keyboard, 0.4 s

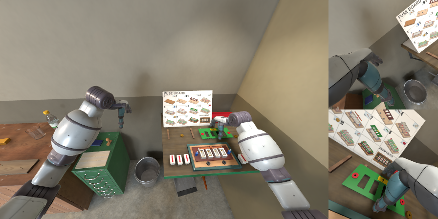R 399 641 574, 0 100 -1, -6 1 100, 110, tips 21 -8 153, 33 123 155, 9 123 155. L -251 472 530, 0 100 0, -8 0 -100, 119, tips 21 13 152, 30 -130 154, 6 -130 154. Base. Camera 683, 0 61 80, 100 0 0

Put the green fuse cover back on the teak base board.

R> a2 f12 x1
